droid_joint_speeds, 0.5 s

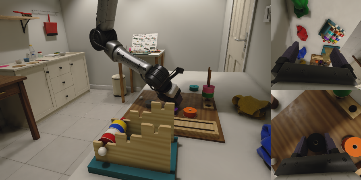R joints -21 29 -62 104 37 -69 82, -56 -65 43, -56 32 -77, 50 87 0, 51. L joints 56 15 -41 79 45 -115 39, 606 136 402, 0 0 -100, 0 -100 0, 94. Torso joints 586. Base. Camera 654 6 356, -88 -31 -35, -32 95 -6

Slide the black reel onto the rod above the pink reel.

[-0.10, -0.16, -0.09, 0.37, -0.28, -0.35, 0.33, 0.49, 0.00, 0.00, 0.00, 0.00, 0.00, 0.00, 0.00, 0.00, 0.000, 0.000, 0.000, 0.000]
